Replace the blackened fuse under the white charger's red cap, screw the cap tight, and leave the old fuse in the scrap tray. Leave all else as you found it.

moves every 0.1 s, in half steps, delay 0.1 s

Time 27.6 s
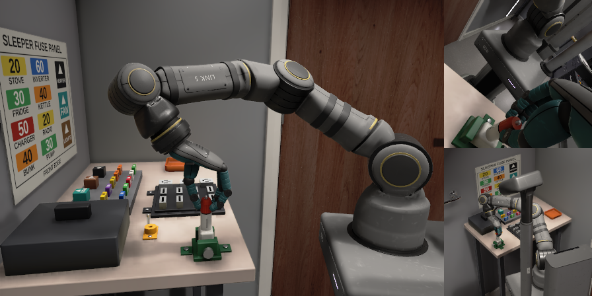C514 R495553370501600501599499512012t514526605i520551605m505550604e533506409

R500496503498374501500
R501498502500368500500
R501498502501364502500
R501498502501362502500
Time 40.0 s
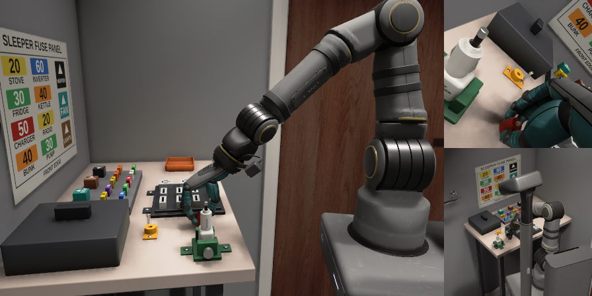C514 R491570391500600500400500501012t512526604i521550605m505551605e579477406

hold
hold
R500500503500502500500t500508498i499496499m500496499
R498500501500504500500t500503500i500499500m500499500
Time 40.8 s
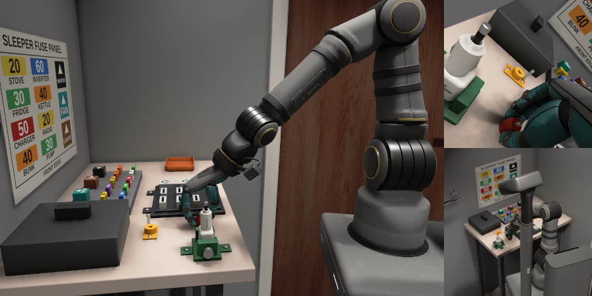C514 R491571391500600500400500503015t512524605i521551605m505552606e578476403

R498492501t500495500i500507500m500507500
R498480501t501490500i500512500m500511500
R498462501i499511500m500511500
R500450503
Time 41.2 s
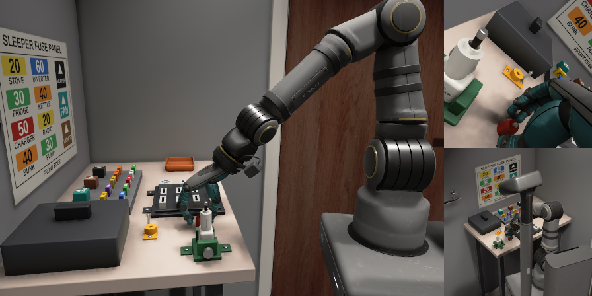C514 R490569391500600501400500502031t512517605i521561606m505561606e579476404

R500452503
R501464502
R500480500
hold
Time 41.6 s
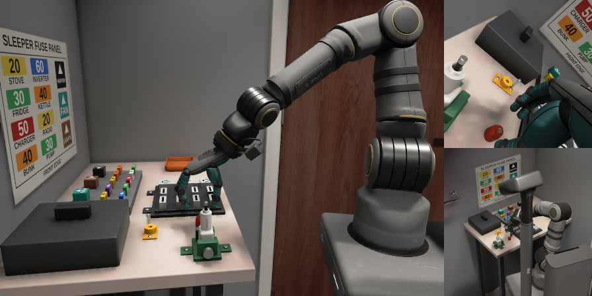C514 R491562391500600500400500503040t513514605i520565605m505566606e583478413

hold
hold
hold
Rt500497500i500504500m500496498
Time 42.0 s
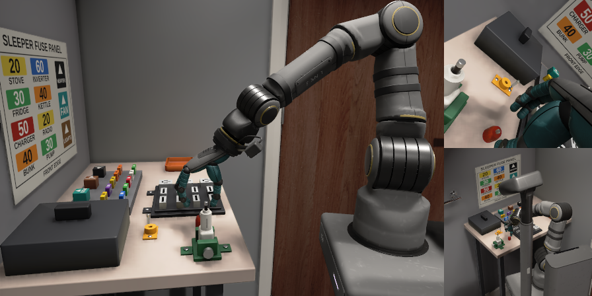C514 R491561391500600500400500503040t513513605i520565605m505566606e584478414

Rt500490501i498511501m499483489
Rt500482500i496518500m499476476
Rt500480498i494518498m500477465
Ri495512497m501488470
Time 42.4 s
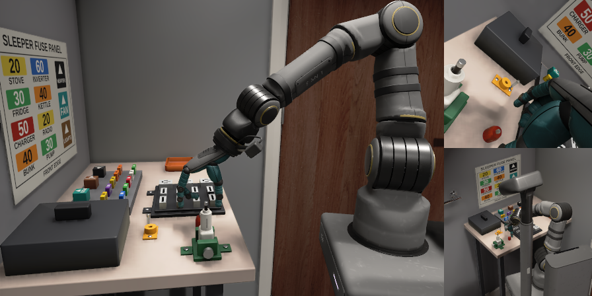C514 R491561391500600500400500503050t513500605i517580606m504544588e584478414

Rt500492498m501496482
hold
hold
Rm500500499
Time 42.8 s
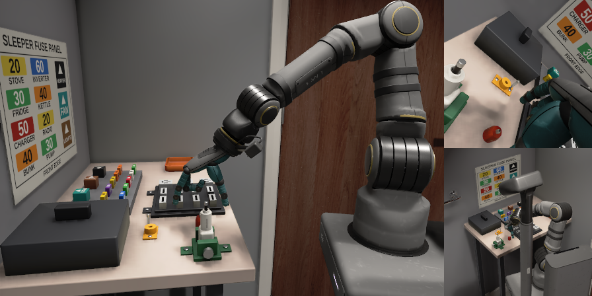C514 R491561391500600500400500503061t513490603i513589604m505537563e584478414

hold
hold
R499492498496506501500t500510502i500489502
R500484497492512503500t500516502i500483502
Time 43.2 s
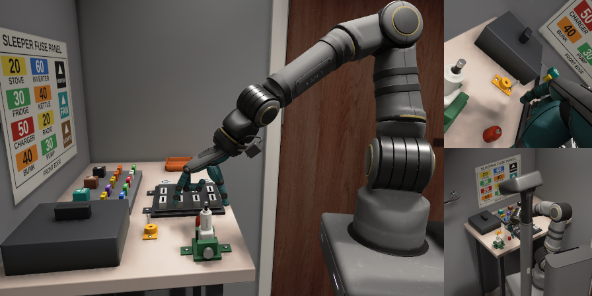C514 R491561391500600500400500503060t513490603i513588604m505537563e584478414

R501472492485522506500t500515501i500484501
R504464489482530509500t500511500i500488500
R506456485478534511500t500510500i500488500
R505454484478536511500t500512500i500488500
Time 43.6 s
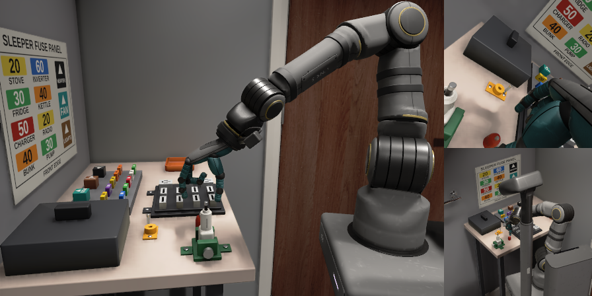C514 R491556389495600492401497517034t513507605i513569605m505537563e586478414

R507458482477536512500t500511500i500488500
R506462481476536511500t500510500i500495500
R509466478476536511500i500497500
R508470474476536511500t500503499i500494499m500500499
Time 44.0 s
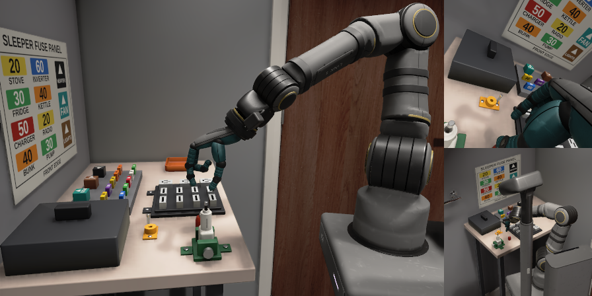C514 R492549386485597480408494539015t513519605i513557606m505537563e592479415

R509478471477536512500t500502500i500497500m500499500
R508484467477536512500t500503499i500498499m500499500
R510492463477536512500t500507499i500496499m500500499
R511500457476536511500t500501500i499500500m500501500
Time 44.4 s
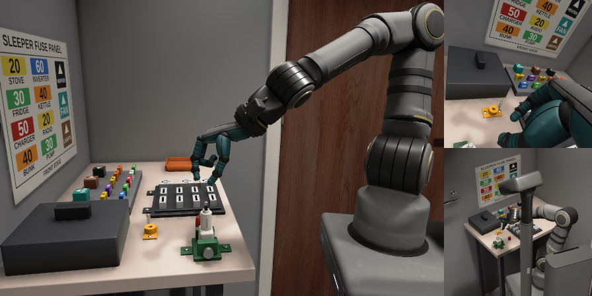C514 R493545380472592471419494559009t513523604i513553605m505536562e595478413

R512508459477532510500t500503499i500497499m500500499
R510514463482528509500t500498501i500503501m500500501
R507518472486522505500
R504522482491514504500
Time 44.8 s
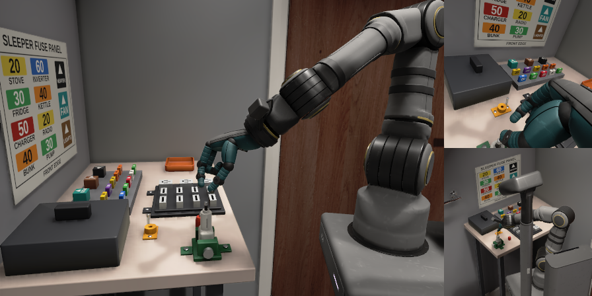C514 R495546373461586466432498574007t513525604i513553605m505536562e595477409

R501526492494508502500
R500526497
R500524500
R500520500
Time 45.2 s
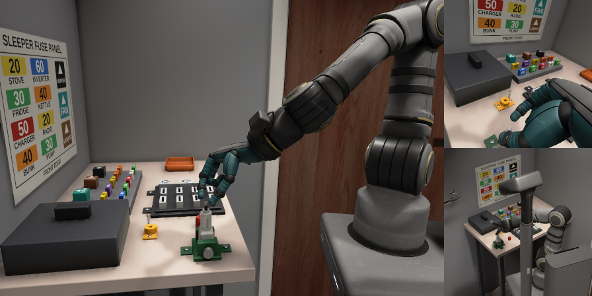C514 R495550371458584466436500577010t513524605i513555606m505536563e592476406

R498514501
hold
R500502503
hold
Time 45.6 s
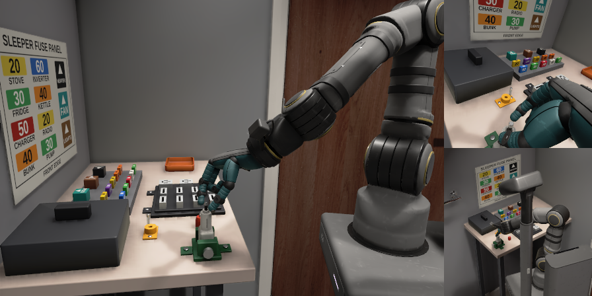C514 R495552370458584466436500577010t513524605i513555606m505536563e591476404

hold
Rt500505500i500497500
R498498501t500507500i500495500
R497498502t500507500i500494500
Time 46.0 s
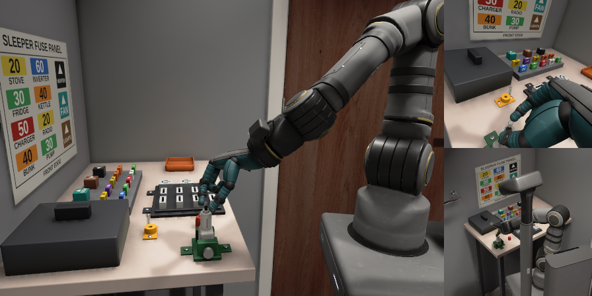C514 R496553371458584466436500577007t513526605i513553606m505536563e591476404

Rt499506500i500494500
Rt500506500i501494500
Rt500506499i501494499
Rt500504498i500496498
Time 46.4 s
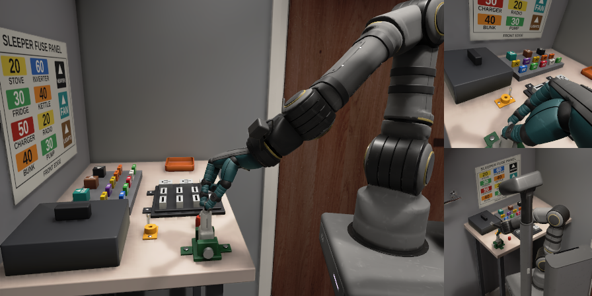C514 R495552371458584466436500577000t513532605i513548606m505536563e591476404

Rt501508497i501492497m500500498
R498498501t501510496i502491496m500500497
R498488501
R498474501t501509497m500500497
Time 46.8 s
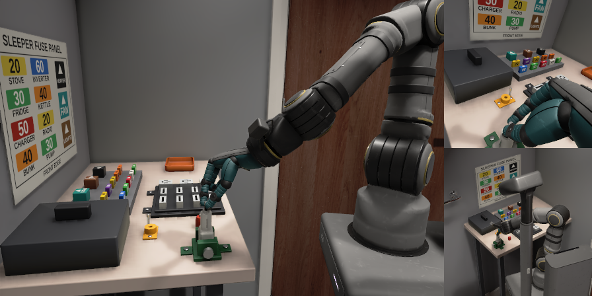C514 R495552371458584466436500577000t513533605i514547605m505537560e591476404

R500456503i501491497
R499446506500502500500
R494448525504504499500m500500497
R487462550509508498500
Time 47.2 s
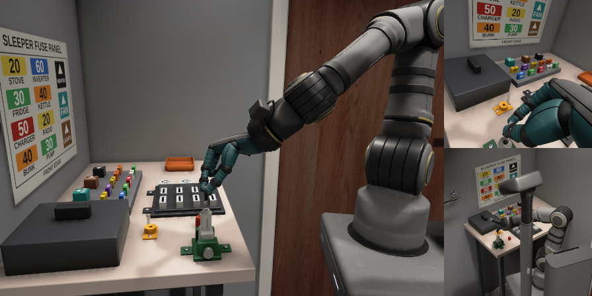C514 R495545371458584466437500577000t513533604i514547605m505537558e594477407

R479482583515514496500
R474496606518518497500m500500498
R471502621522520496500
R470504627522522496500
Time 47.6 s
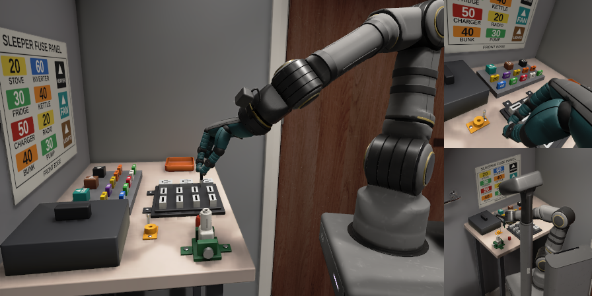C514 R492541386457587477443494582000t513533605i514547605m505537555e595477409

R470506630524522495500m500501498
R470506630524522495500
R470506630524522495500
R468506628525524496500
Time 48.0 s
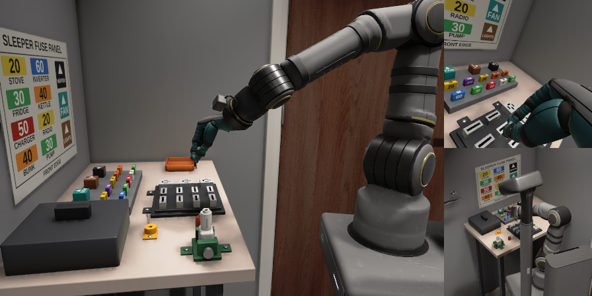C514 R487543409458591495454484587000t513533605i514547605m505538553e593476405

R470506630525524496500
R467506629525522496500
R468506631524522495500
R467506629524522495500
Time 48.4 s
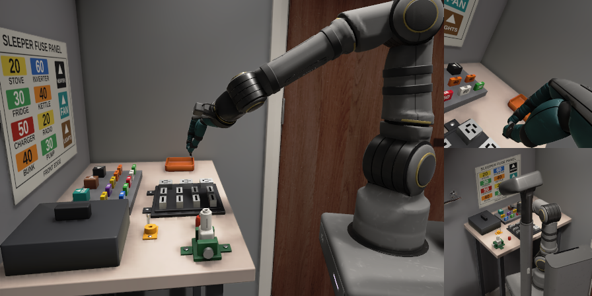C514 R481544433461591514465472589000t513533605i514547605m505538553e583476399

R468506628525522496500
R468508628525522496500e397530462
R468516628522520496500
R467524627520518497500
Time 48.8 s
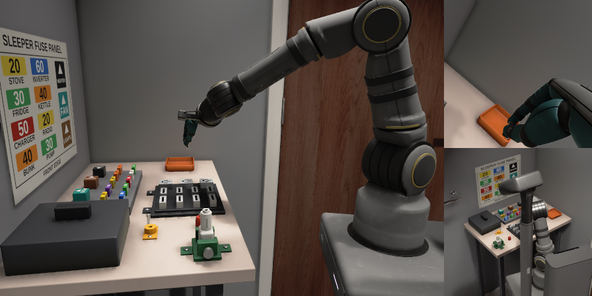C514 R476545456467589532477460589000t513533605i514547605m505538553e567478392

R468540621514514499500
R472554616510510500500
R475562601
R479560583
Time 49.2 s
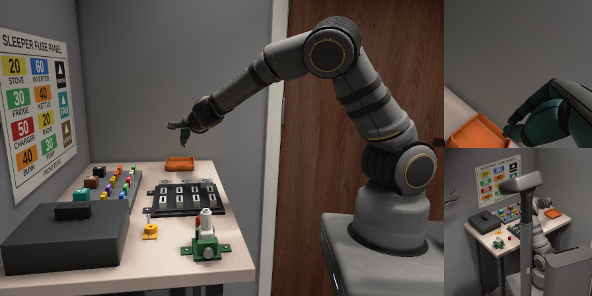C514 R471552478472586542483453586000t513533605i514547605m505538553e548488391

R485548556
R489534536
R494518519
hold
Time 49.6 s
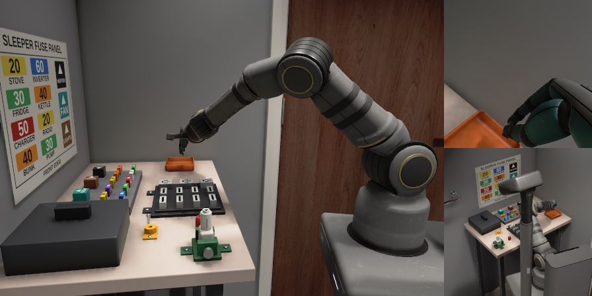C514 R469560488472586542483452586000t513533605i514547605m505538553e538497396

hold
hold
hold
hold
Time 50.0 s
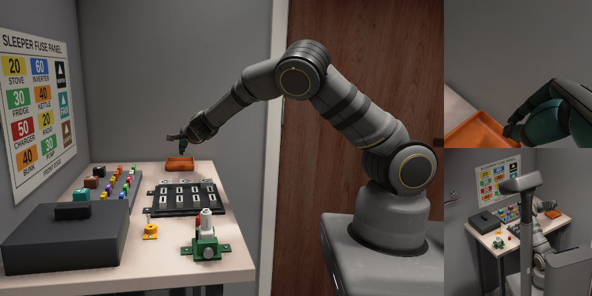C514 R469561488472586542483452586000t513533605i514547605m505538553e537498396

R500508500e493508490
R500516497
R500528497
R500532500t501506498i501493498
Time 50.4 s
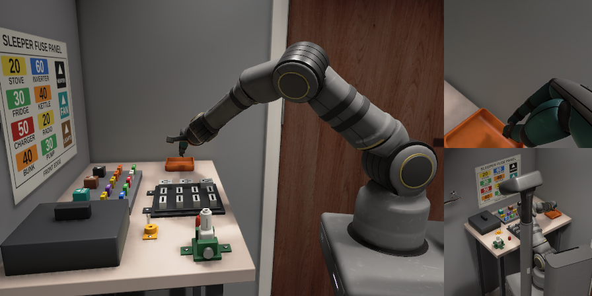C514 R468562488471586542483452586000t513533605i514547605m505538553e536499395

R500528500t500502499i500498499
R500518500t500499500i500501500
R500508500t500499500
Rt500498500i500502500
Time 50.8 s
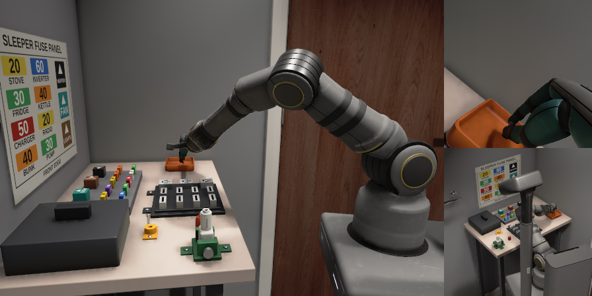C514 R468567488471586542483452586000t512532605i513548606m505538553e534502394

Rt500498500i500502500
Rt500494500i499506500m500500501
Rt500493500i499506500m500501503
Rm500500504
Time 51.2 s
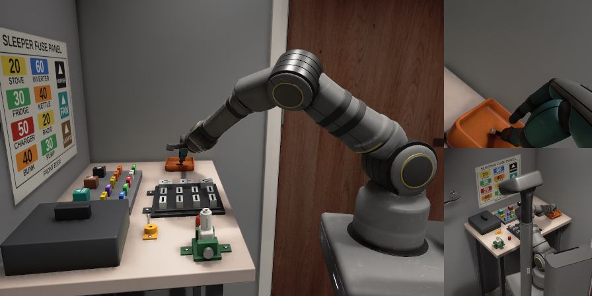C514 R468567488471586542483452586005t512528605i513552606m505538553e533503394

Rm500499507
hold
R499492496m500500502
R500482490m500500502
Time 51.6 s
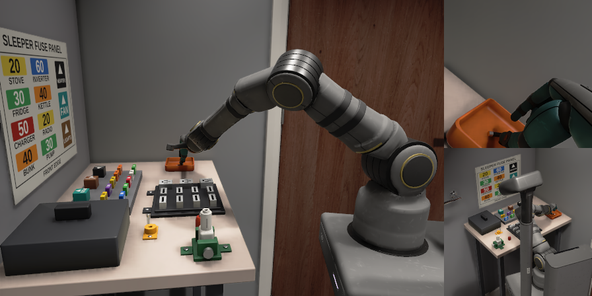C514 R468567488471586542483452586010t512524605i513555606m506537560e533503394

R501462474
R500444460
R498432437500496497500m500500501
R498432414498492494500
